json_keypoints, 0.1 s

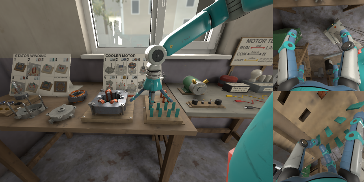R 377 -357 47, 0 0 -100, -73 69 0, 9, tips 0 -10 123, 95 0 110, 0 12 123, -95 0 110. L 464 168 419, 0 0 -100, 0 -100 0, 126, tips 0 73 123, 73 0 123, 0 -73 123, -73 0 123. Head -41 26. Camera 145 -61 291, 67 -59 -44, -66 -75 0
{"right": {"points": [376.9, -356.8, 167.2, 387.7, -366.8, 47.3, 366.7, -347.0, 47.2], "thumb": [0.0, -10.5, 123.1], "index": [95.0, 0.0, 109.7], "middle": [0.0, 11.8, 123.3], "ring": [-95.1, 0.0, 109.7]}, "left": {"points": [464.1, 168.1, 539.4, 464.0, 95.0, 419.5, 464.0, 241.1, 419.4], "thumb": [0.0, 72.7, 123.1], "index": [72.8, 0.0, 123.1], "middle": [0.0, -72.8, 123.1], "ring": [-72.8, 0.0, 123.1]}, "head": [-0.721, 0.458]}

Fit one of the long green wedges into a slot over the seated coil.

{"right": {"points": [377.3, -356.4, 167.2, 384.8, -363.4, 47.2, 370.2, -349.7, 47.2], "thumb": [0.0, -5.5, 123.0], "index": [96.4, 0.0, 108.4], "middle": [0.0, 6.8, 123.3], "ring": [-96.4, 0.0, 108.4]}, "left": {"points": [464.2, 168.2, 539.2, 464.1, 95.0, 419.2, 463.9, 241.1, 419.1]}}
